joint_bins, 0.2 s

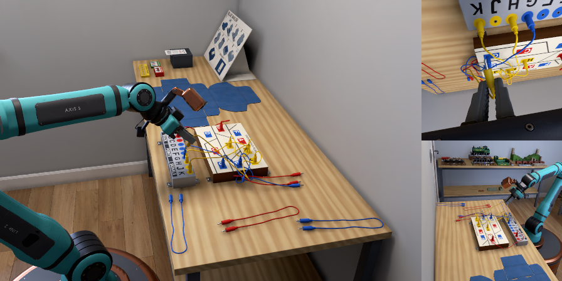R joints -12 -37 133 -18 43 26, 439 33 966, 68 -7 -73, 9 100 -1, 11. Camera 20 -981 1604, 37 78 -51, 90 -43 1

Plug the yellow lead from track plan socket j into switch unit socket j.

105 133 135 90 131 184 0
